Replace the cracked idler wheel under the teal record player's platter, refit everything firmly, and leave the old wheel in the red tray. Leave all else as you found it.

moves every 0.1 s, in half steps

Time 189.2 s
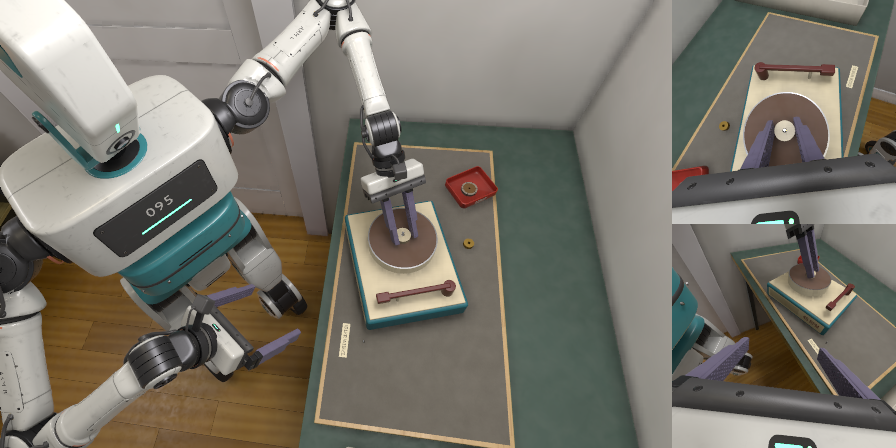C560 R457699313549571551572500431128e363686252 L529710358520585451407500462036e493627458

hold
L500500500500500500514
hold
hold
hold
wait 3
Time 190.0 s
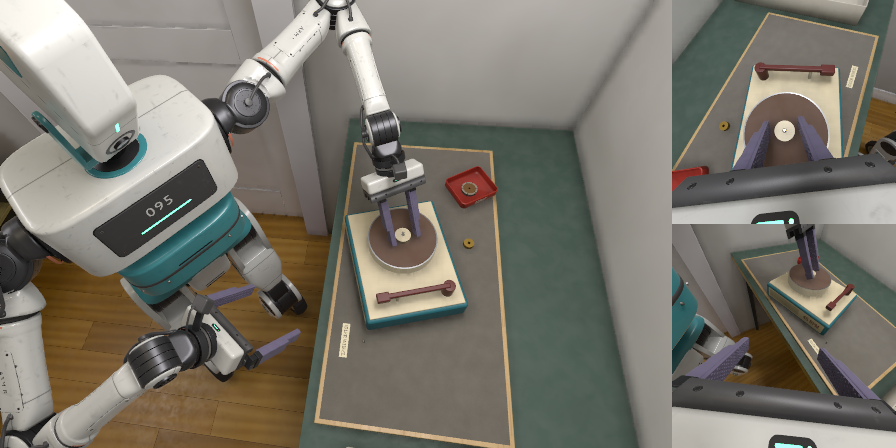C560 R457699313549571551572500431128e363686252 L529710358520585451407500462050e493627458

L500490500
L500478500
L502468501
L510464502502496501500
L533470505509486504500
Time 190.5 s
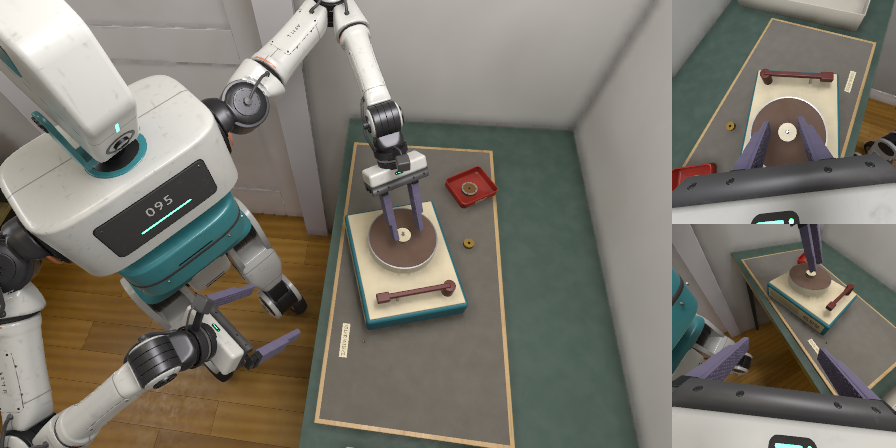C560 R457699313549571551572500431128e363686252 L531703359521586453409500460050e491625459

L553480508514478508500
L564494508516474509500
L570504511518472510500
L569512512518472510500
L567520512517472512500
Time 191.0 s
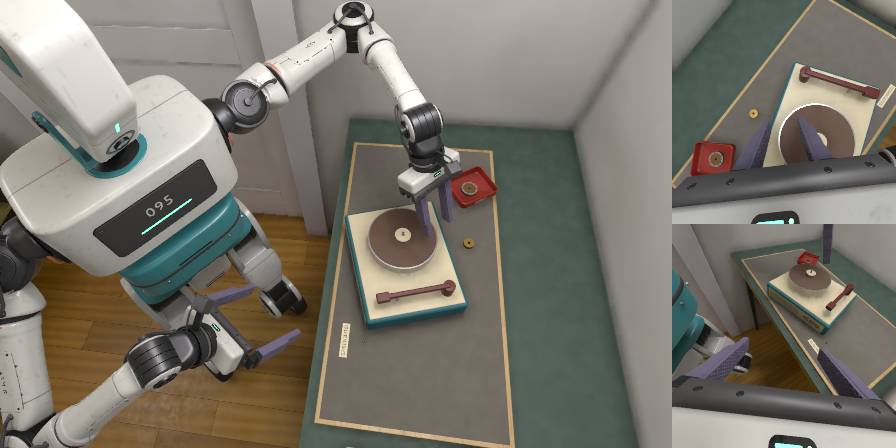C560 R457699313549571551572500431128e363686252 L549703362521594473422500438050e503637450

L565524511517472512500
L563528510514470513500
L559534510514470513500
L554540511514472513500
L551546509513472515500
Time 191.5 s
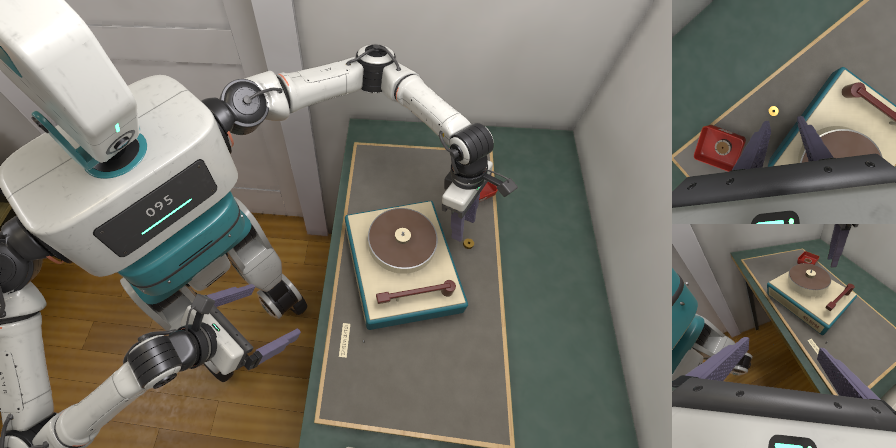C560 R457699313549571551572500431128e363686252 L565713365512599490442499419050e514652434

L544550508513472516500
L534554506511474516500
L524554504508476512500
L514548504506482507500
L507538503503490503500
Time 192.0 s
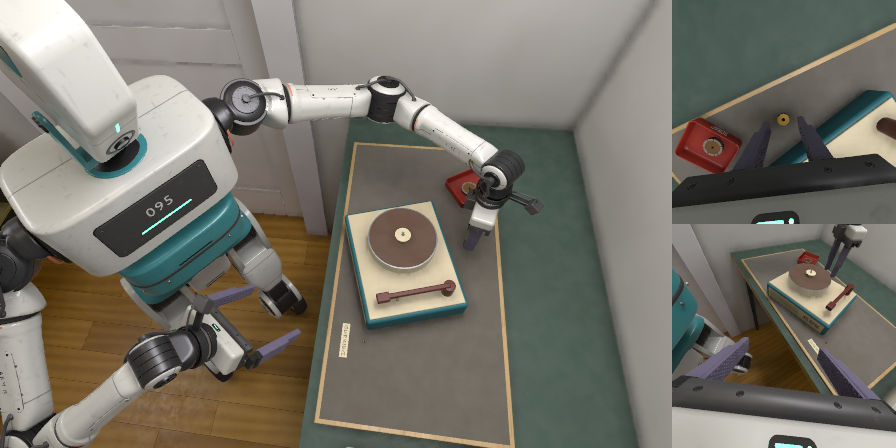C560 R457699313549571551572500431128e363686252 L572727366500600499460499408050e518660419

L504522502502496501500
hold
L500500500
hold
L500504500500500500491
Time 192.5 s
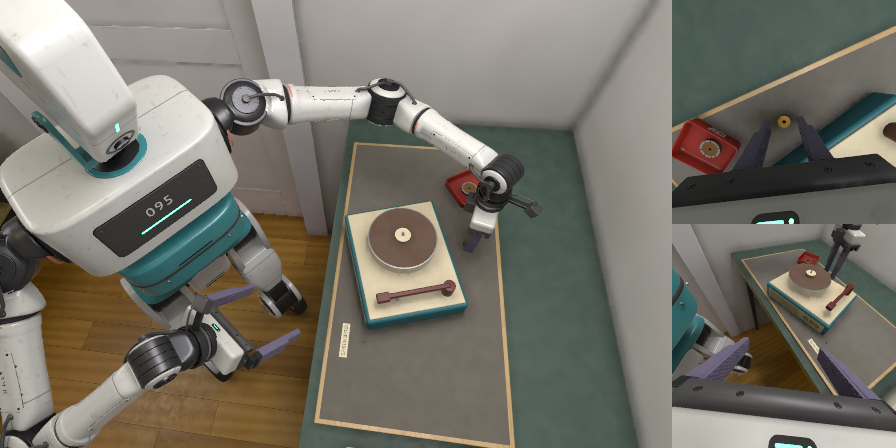C560 R457699313549571551572500431128e363686252 L572728366500600500461500408050e518661418

L500516500
L500528500
L499528502
L499522502
L500512500
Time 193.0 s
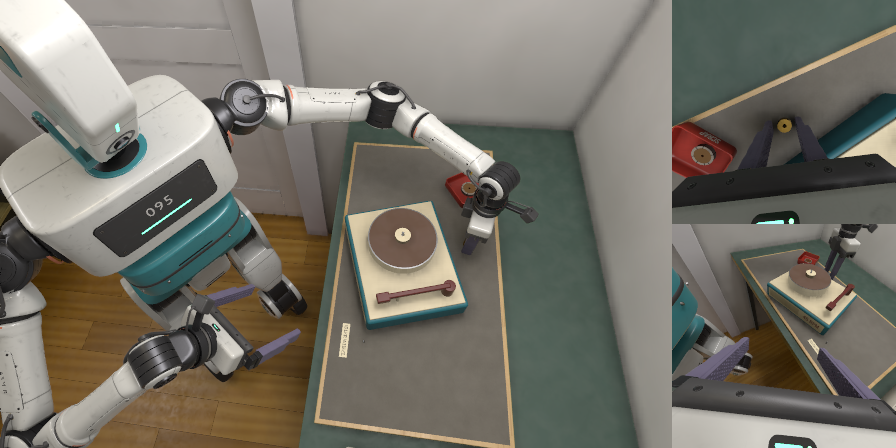C560 R457699313549571551572500431128e363686252 L572735366500600500461500408041e518663418

hold
hold
L500500500500500500460
hold
hold
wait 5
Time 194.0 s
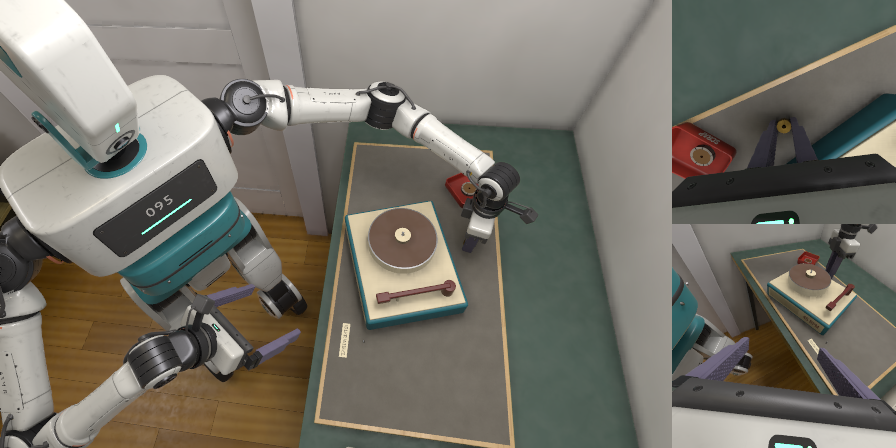C560 R457699313549571551572500431128e363686252 L572735366500600500461500408025e518663418

L498482499500496500500
L496466498500492500500
L492460499500480500500
L487462499500470500500
L486462498500466500500
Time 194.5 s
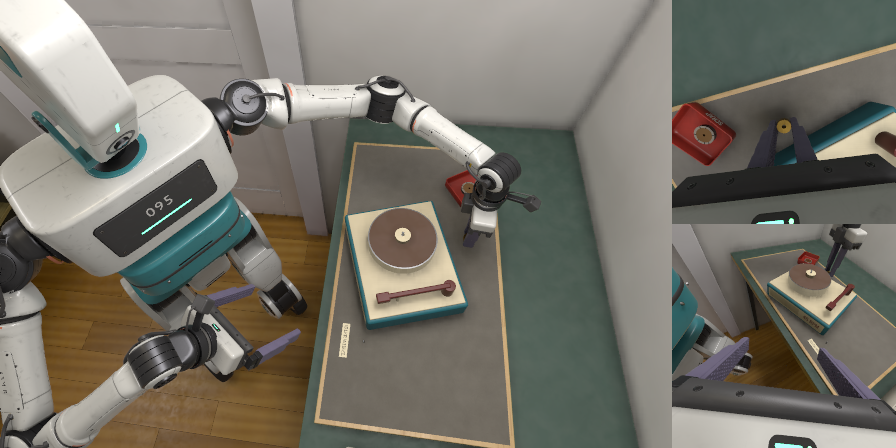C560 R457699313549571551572500431128e363686252 L570726366500600500478500402025e518661420

L481464498500464500500
L477468499500464500500
L475472498499466502500
L475472498499464502500
L473472497502464501500
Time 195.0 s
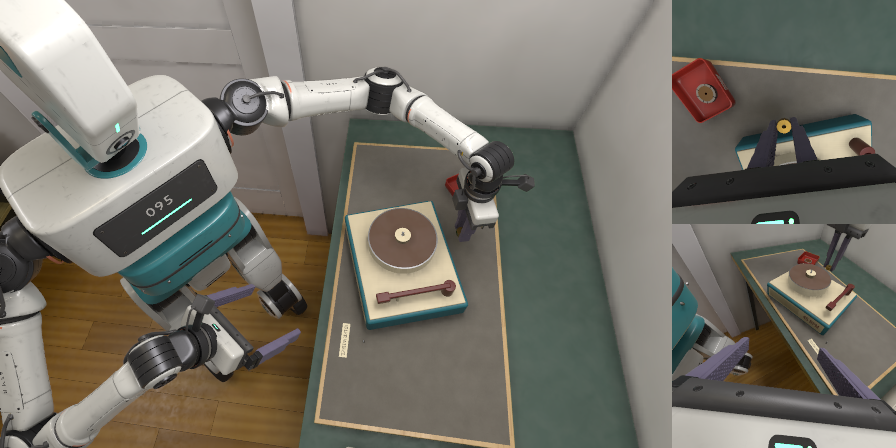C560 R457699313549571551572500431128e363686252 L564717365500600500513500401025e517658424

L471474496502464501500
L471474496499464502500
L470474498499464502500
L469476497500464500500
L469478495500464500500
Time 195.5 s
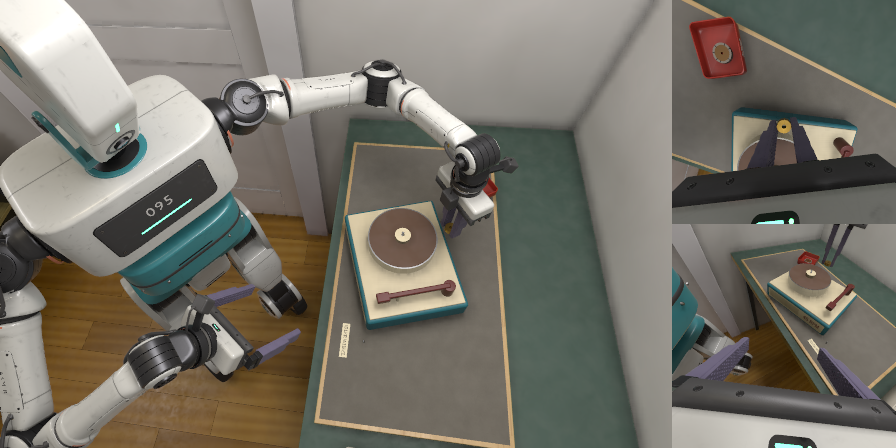C560 R457699313549571551572500431128e363686252 L555710364501600500546500411025e516656427

L469478497500466500500
L467478496499466502500
L467480496499464502500e499488508
L467482496502464501500e499488508
L465482496502464501500
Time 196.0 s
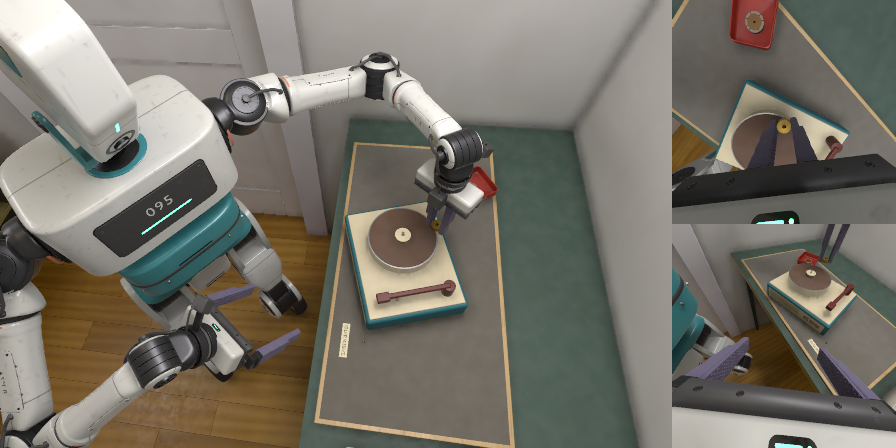C560 R457699313549571551572500431128e363686252 L546705363501600500573500431025e516653430

L465482496499464502500
L467482496499464502500
L464486497500464500500
L462488497500464500500
L462490497499464502500
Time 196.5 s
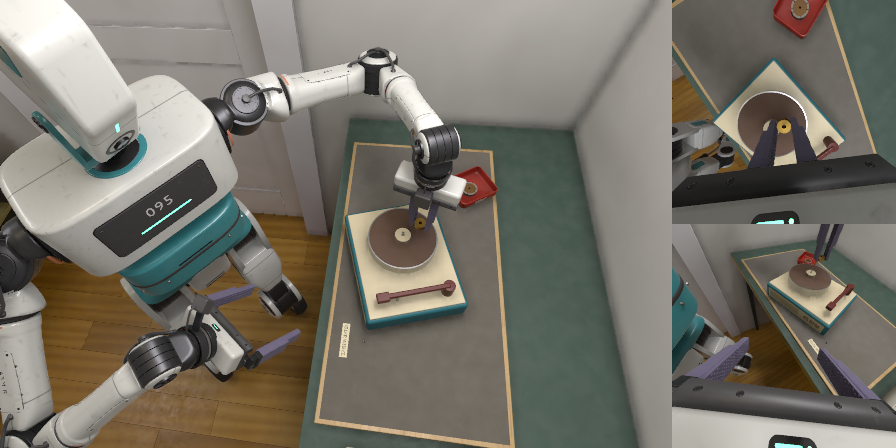C560 R457699313549571551572500431128e363686252 L536701362501600500592499460025e515652432

L462494497499466502500
L465502496502470501500
L469510495502476501500
L479522498499486502500
L492526499
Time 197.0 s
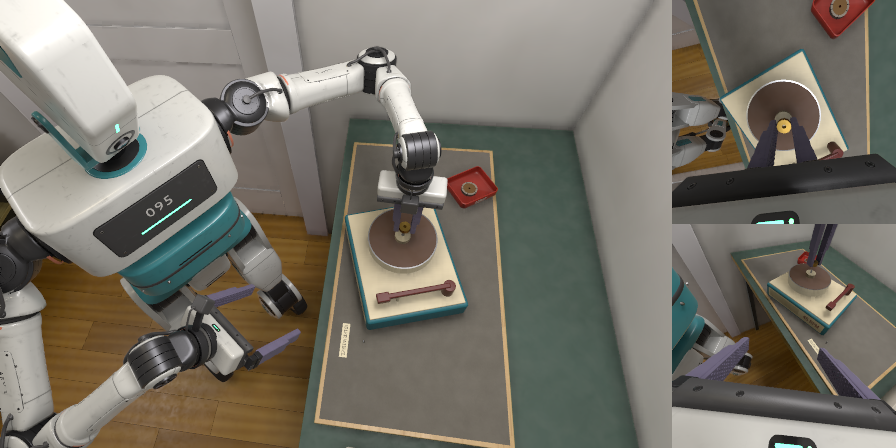C560 R457699313549571551572500431128e363686252 L528703361500600500598500481025e514652433

L498518499
L500506500500500500500
hold
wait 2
L500504500
L498508499
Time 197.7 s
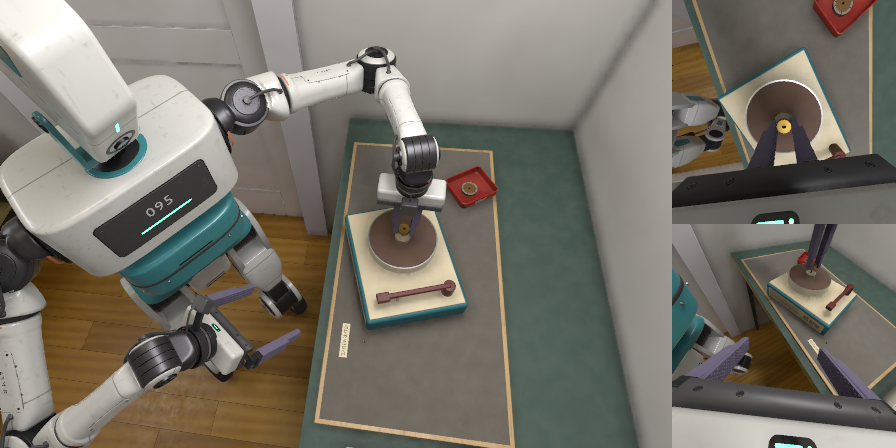C560 R457699313549571551572500431128e363686252 L528705361500600500598500481025e514652434

L498510499
L500510500
L500510500
L500510500
L500508500
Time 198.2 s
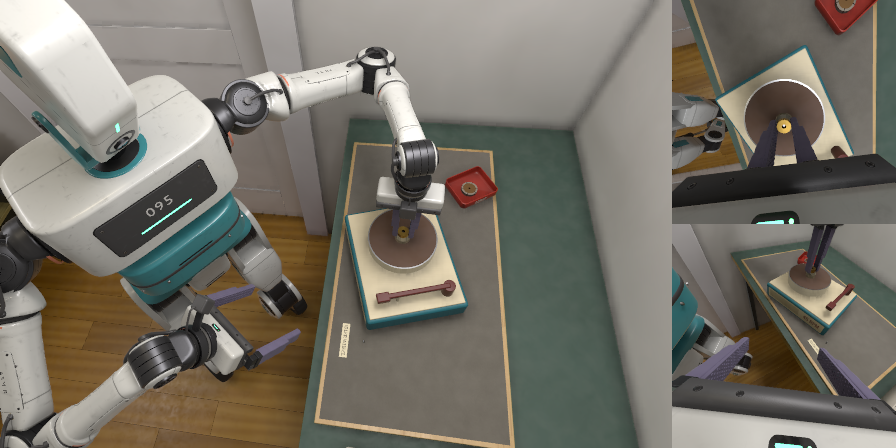C560 R457699313549571551572500431128e363686252 L528708361500600500598500481025e514653434

L500506500
hold
L500500500
hold
hold
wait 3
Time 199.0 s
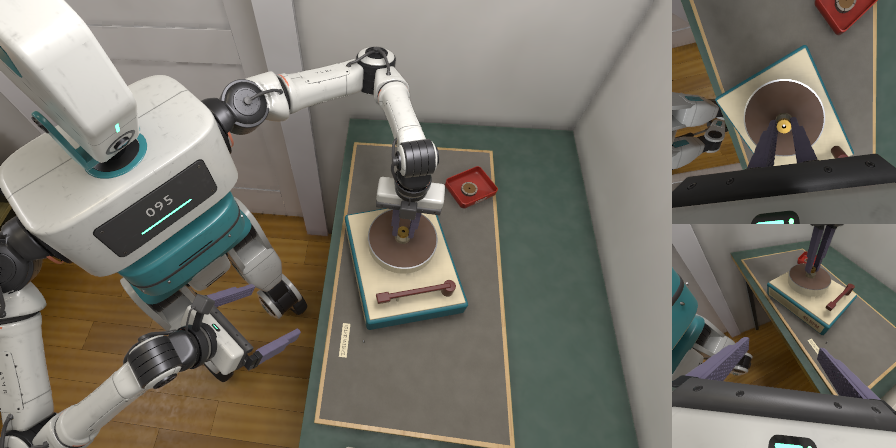C560 R457699313549571551572500431128e363686252 L528708361500600500598500481025e514653434

L500500500501518498500
L500500500501540498500
L500500500500570500500
L500500500500592500500
L500500500498602499500
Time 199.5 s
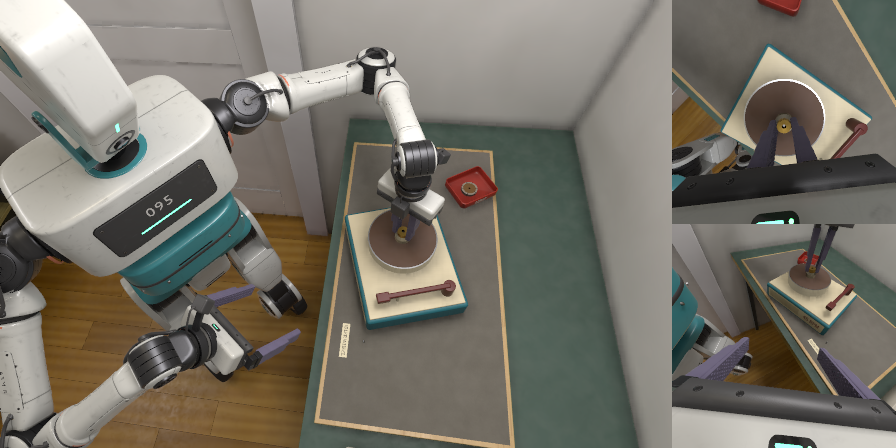C560 R457699313549571551572500431128e363686252 L528708361500600500571500429025e514653434

L500500500498604499500
L500500500500604500500
L500502500500604500500
L500502500498604499500
L500502500500604500500
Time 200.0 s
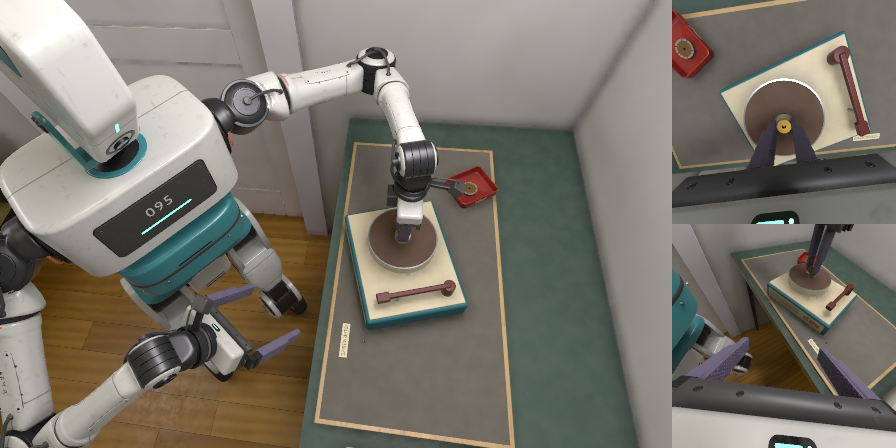C560 R457699313549571551572500431128e363686252 L528708361500600500479500402025e514653434

L500502500500606500500
L500502500500606500500
L500502500500604500500
L500502500499604502500
L502502501500604500500
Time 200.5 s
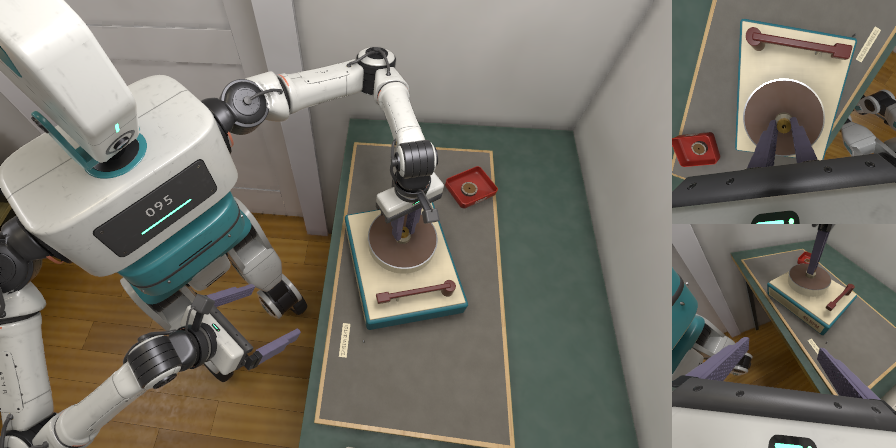C560 R457699313549571551572500431128e363686252 L528708361500600500406500465025e514653434

L502502501500604500500
L502502501500604500500
L502502501500604500500
L502502501500604500500
L502502501500604500500
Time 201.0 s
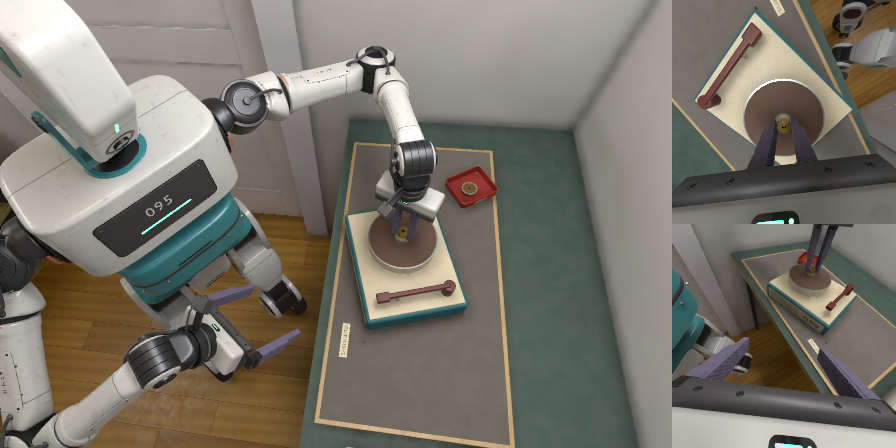C560 R457699313549571551572500431128e363686252 L528708361500600500420501560025e514652434

L502502501500604500500
L502502501500604500500
L502502501502604501500
L502502501500606500500e501492498
L502502501500606500500
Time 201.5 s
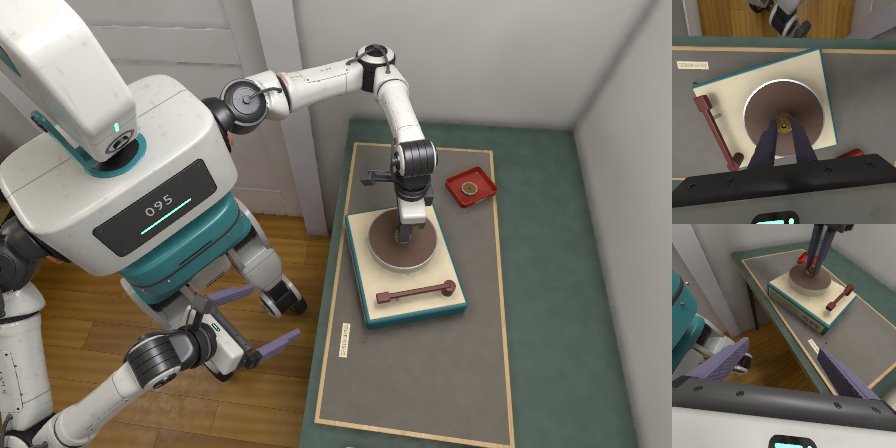C560 R457699313549571551572500431128e363686252 L528708361500600500507500600025e514652434

L502502501500604500500
L502502501500604500500
L502502501500604500500
L502502501500604500500
L502502501501596498500
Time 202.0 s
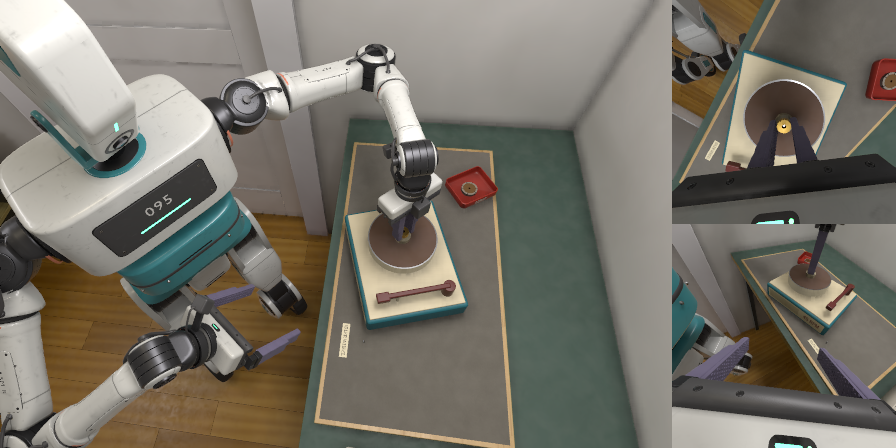C560 R457699313549571551572500431128e363686252 L528708361500600500587500549025e514651434

L502502501501560498500
L502502501500522500500
hold
hold
L502502501500498500511
hold
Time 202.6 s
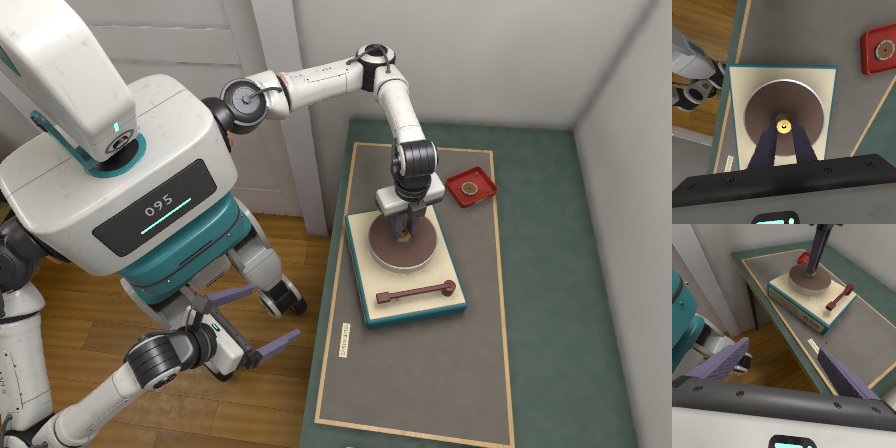C560 R457699313549571551572500431128e363686252 L528708361500600500595500532025e514651434

hold
hold
L500500500500498500500
L500500500500486500500
L500500500500468500500
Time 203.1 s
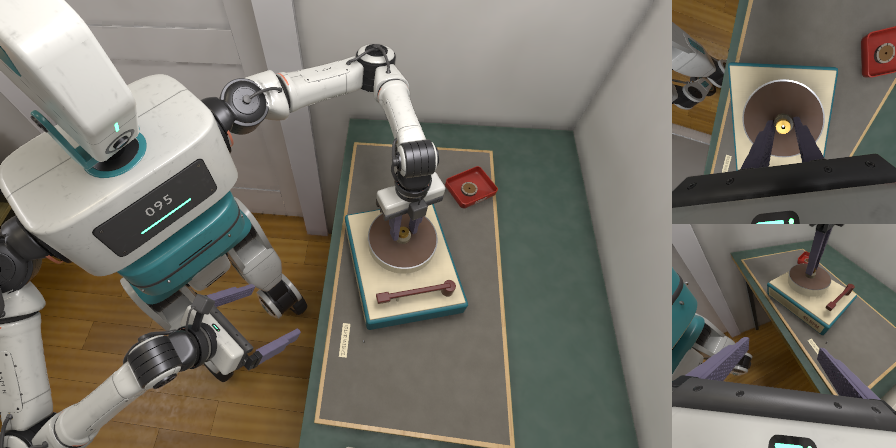C560 R457699313549571551572500431128e363686252 L528709361500600500593500537036e514651434

L501500498500438500500
L498500499500408500500
L498500499500396500500
L500500500500392500500
L500500500500392500500
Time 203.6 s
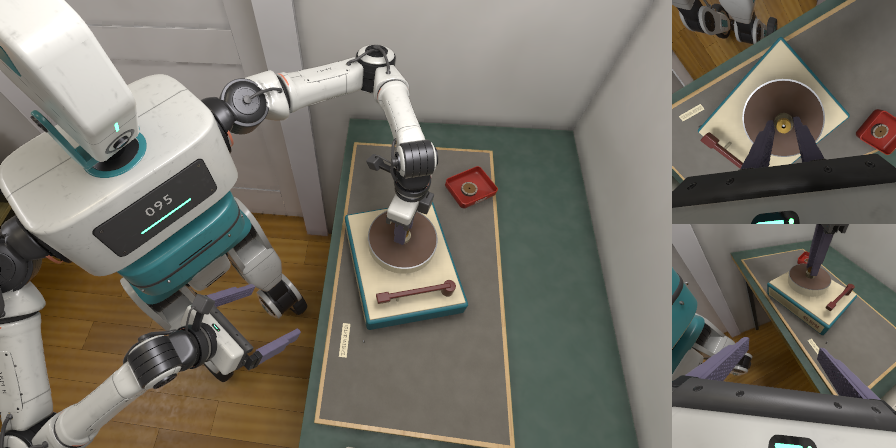C560 R457699313549571551572500431128e363686252 L528709361500600500535500594036e514652434

L500500500500394500500
L500500500500394500500
L500500500500392500500
L500500500500392500500
L500500500500392500500
